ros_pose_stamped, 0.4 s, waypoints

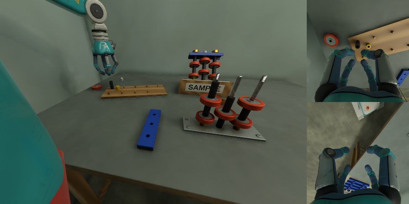R 355 -285 218, 0 0 -100, 94 33 0, 57, tips 0 -35 123, 35 0 123, 0 35 123, -35 0 123. L 344 556 98, 0 0 -100, 98 -21 0, 24, tips 0 19 123, 19 0 123, 0 -19 123, -19 0 123. Base. Head 44 30. Camera 142 63 215, 62 60 -50, 69 -72 0
right_pose: {position: {x: 0.3549, y: -0.2847, z: 0.2183}, orientation: {x: -0.578, y: -0.816, z: 0.002, w: 0.000}}
right_gripper: {position: 0.0569}
right_thumb: {thumb_x: 0.0000, thumb_y: -0.0350, thumb_z: 0.1227}
right_index: {index_x: 0.0354, index_y: 0.0000, index_z: 0.1228}
right_middle: {middle_x: 0.0000, middle_y: 0.0353, middle_z: 0.1228}
right_ring: {ring_x: -0.0352, ring_y: 0.0000, ring_z: 0.1228}
left_pose: {position: {x: 0.3441, y: 0.5562, z: 0.0978}, orientation: {x: -0.779, y: -0.628, z: 0.001, w: 0.002}}
left_gripper: {position: 0.0243}
left_thumb: {thumb_x: 0.0000, thumb_y: 0.0189, thumb_z: 0.1227}
left_index: {index_x: 0.0187, index_y: 0.0000, index_z: 0.1226}
left_middle: {middle_x: 0.0000, middle_y: -0.0188, middle_z: 0.1228}
left_ring: {ring_x: -0.0192, ring_y: 0.0000, ring_z: 0.1230}
base: {forward: 0.0000, left: 0.0000, turn_left: 0.000}
head: {pan: 0.767, tilt: 0.521}

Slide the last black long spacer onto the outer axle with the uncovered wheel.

right_gripper: {position: 0.0570}
right_thumb: {thumb_x: 0.0000, thumb_y: -0.0351, thumb_z: 0.1226}
right_index: {index_x: 0.0350, index_y: 0.0000, index_z: 0.1227}
right_middle: {middle_x: 0.0000, middle_y: 0.0353, middle_z: 0.1227}
right_ring: {ring_x: -0.0353, ring_y: 0.0000, ring_z: 0.1227}
left_pose: {position: {x: 0.3497, y: 0.5611, z: 0.0735}, orientation: {x: -0.778, y: -0.628, z: 0.001, w: 0.002}}
left_gripper: {position: 0.0233}
left_thumb: {thumb_x: 0.0000, thumb_y: 0.0182, thumb_z: 0.1226}
left_index: {index_x: 0.0188, index_y: 0.0000, index_z: 0.1225}
left_middle: {middle_x: 0.0000, middle_y: -0.0186, middle_z: 0.1228}
left_ring: {ring_x: -0.0202, ring_y: 0.0000, ring_z: 0.1228}
